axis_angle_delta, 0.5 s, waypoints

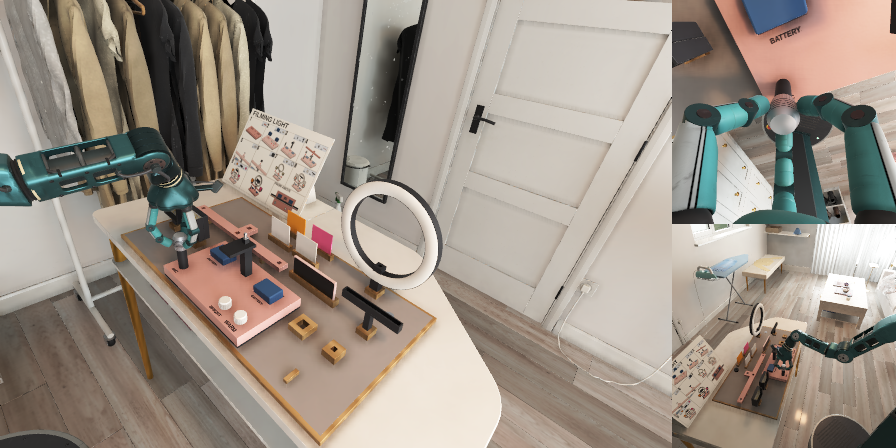R 487 268 124, 0 -1 -100, -22 -98 1, 32, tips 0 -25 152, 21 12 152, -21 12 153. Base. Camera 672 -444 595, 21 84 -51, 98 -18 11

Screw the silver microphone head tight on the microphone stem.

position: 0.1 0.0 0.0; rotation: 0.00 0.01 1.00 60.3; gripper: 2.6; thumb: 0.0 0.3 0.1; index: -0.2 -0.2 0.0; middle: 0.2 -0.2 0.0
base: 0.0 0.0 0.0
